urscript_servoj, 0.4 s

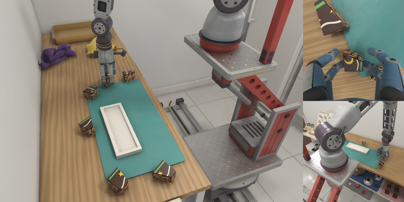R joints 24 53 115 0 13 -98, 625 -199 50, 0 0 -100, 29 96 0, 70, tips 18 -43 147, 18 43 147, -18 31 147, -18 -30 147. Torso joints 557. Base. Camera 758 756 651, -27 -74 -62, -94 34 0
servoj([0.4271, 0.9260, 1.9996, 0.0055, 0.2199, -1.7073])
rq_move(114)
set_thumb([0.018, -0.043, 0.147])
set_index([0.018, 0.043, 0.147])
set_middle([-0.018, 0.031, 0.147])
set_ring([-0.018, -0.030, 0.147])
set_torso([0.557])
set_base([0.000, 0.000, 0.0000])

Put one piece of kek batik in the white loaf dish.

servoj([0.2946, 0.8144, 2.0857, 0.0012, 0.2447, -1.8886])
rq_move(113)
set_index([0.018, 0.043, 0.146])
set_middle([-0.018, 0.021, 0.145])
set_ring([-0.018, -0.020, 0.145])
